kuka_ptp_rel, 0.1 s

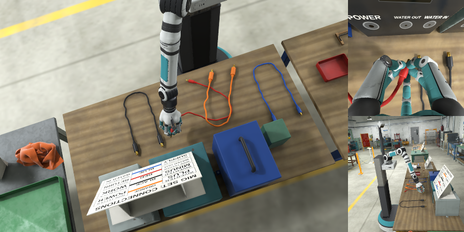R joints 38 64 92 121 9 -9, 594 -380 111, 45 -19 -87, -79 -54 -29, 13, tips 0 -15 142, 14 -4 142, 7 10 142, -8 14 143, -16 -7 143. Torso joints 916. Base. Camera 1017 -366 1490, -34 2 -94, 33 94 -10

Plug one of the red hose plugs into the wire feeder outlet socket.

PTP_REL {A1 0.84, A2 1.03, A3 -0.98, A4 0.44, A5 2.61, A6 -4.07}
GRIP(0.0)
